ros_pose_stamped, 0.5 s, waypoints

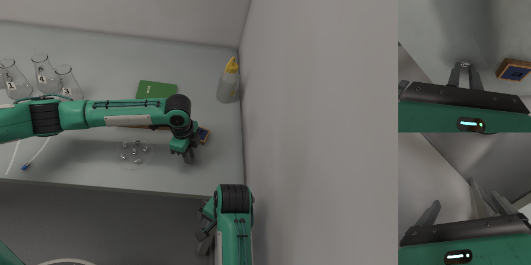R 509 -314 834, 0 0 -100, 0 100 0, 110. L 648 -106 846, 5 -25 -97, 98 21 0, 19. Camera 178 -368 1686, 54 28 -79, 58 -81 11
right_pose: {position: {x: 0.5085, y: -0.3138, z: 0.8341}, orientation: {x: 0.000, y: -1.000, z: -0.001, w: 0.001}}
right_gripper: {position: 0.1100}
left_pose: {position: {x: 0.6484, y: -0.1060, z: 0.8457}, orientation: {x: 0.623, y: 0.771, z: -0.084, w: 0.100}}
left_gripper: {position: 0.0189}

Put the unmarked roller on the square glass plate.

right_pose: {position: {x: 0.5088, y: -0.3139, z: 0.8341}, orientation: {x: 0.000, y: -1.000, z: 0.000, w: 0.000}}
left_pose: {position: {x: 0.6487, y: -0.1061, z: 0.8514}, orientation: {x: 0.623, y: 0.771, z: -0.085, w: 0.103}}
left_gripper: {position: 0.0389}
